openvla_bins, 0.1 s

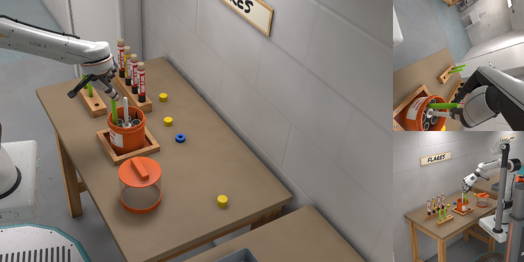R -276 -124 1598, 35 51 79, -59 -53 60, 3, tips 22 48 177, 23 80 179, 9 64 90, -14 60 79, -31 59 72. Camera 1192, 5 -76 -65

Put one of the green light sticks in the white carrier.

128 130 130 128 128 128 0 128 128 128 128 128 128 128 128 128 128 128 128 128 128 128
